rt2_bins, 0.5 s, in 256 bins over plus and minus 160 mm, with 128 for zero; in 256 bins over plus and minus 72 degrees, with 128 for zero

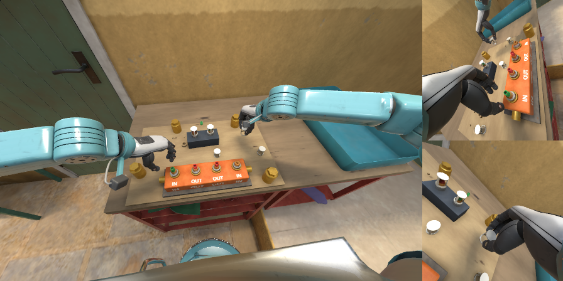R 524 -195 131, 1 0 -100, 100 9 1, 18, tips 15 29 124, 24 64 126, 6 62 125. L 403 111 144, 0 0 -100, -67 74 0, 34, tips 15 -22 125, 24 -71 126, 6 -71 126. Base. Head -8 51. Camera 159 -10 536, 62 -8 -78, -13 -99 0

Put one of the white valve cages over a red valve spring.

0 82 178 142 128 128 162 245 127 128 128 128 128 128 128 128 128 136 159 135 129 128 138 156 128 128 128 128 128 128 128 128 128 128 128 128 128 128
